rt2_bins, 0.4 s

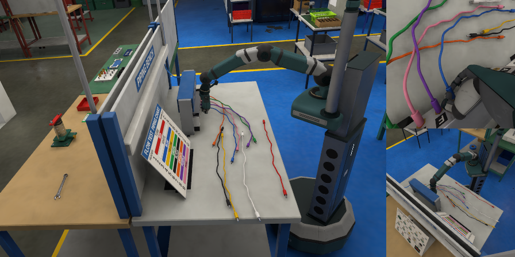R 656 334 53, 64 -21 -74, -63 42 -66, 1, tips 20 35 106, 19 57 107, 6 45 63. Base. Camera -484 1439 964, 62 -55 -55, -70 -71 -9

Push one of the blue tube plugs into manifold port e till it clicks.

0 133 132 128 128 128 128 254 128 128 128 128 128 128 128 128 128 128 128 128
